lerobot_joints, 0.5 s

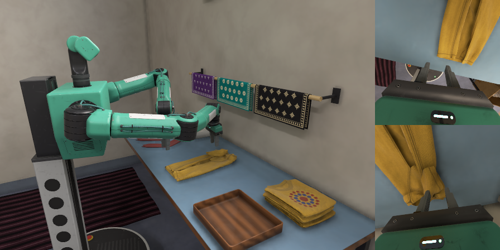R joints 82 2 -87 59 -100 79 -136, 710 83 90, 11 12 -99, -24 97 9, 38. L joints 102 20 -107 121 94 -73 116, 416 18 128, -2 0 -100, 31 -95 0, 40. Torso joints 609. Base. Camera 278 -1190 637, 20 93 -31, 98 -22 -3
{"right_j1.pos": 81.6, "right_j2.pos": 1.8, "right_j3.pos": -86.7, "right_j4.pos": 59.1, "right_j5.pos": -100.3, "right_j6.pos": 79.0, "right_j7.pos": -136.3, "right_grip.pos": 34, "left_j1.pos": 102.2, "left_j2.pos": 20.5, "left_j3.pos": -107.3, "left_j4.pos": 120.7, "left_j5.pos": 94.1, "left_j6.pos": -72.9, "left_j7.pos": 116.2, "left_grip.pos": 36, "t1.pos": 609.3, "forward.pos": 0.0, "left.pos": 0.0, "turn_left.pos": 0.0}

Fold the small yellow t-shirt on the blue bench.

{"right_j1.pos": 80.1, "right_j2.pos": -4.5, "right_j3.pos": -90.3, "right_j4.pos": 50.3, "right_j5.pos": -101.4, "right_j6.pos": 79.1, "right_j7.pos": -148.8, "right_grip.pos": 34, "left_j1.pos": 102.2, "left_j2.pos": 20.5, "left_j3.pos": -107.3, "left_j4.pos": 120.7, "left_j5.pos": 94.1, "left_j6.pos": -72.9, "left_j7.pos": 116.1, "left_grip.pos": 36, "t1.pos": 609.3, "forward.pos": 0.0, "left.pos": 0.0, "turn_left.pos": 0.0}
